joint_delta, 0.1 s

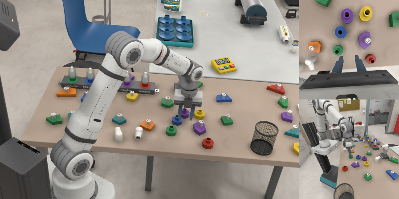R joints 18 26 100 1 54 -48, 565 -166 100, 1 1 -100, 48 -88 0, 36. Torso joints 555. Base. Camera -646 -695 1109, 70 41 -58, 54 -84 5

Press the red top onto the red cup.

R557530456496515446500 B500500500
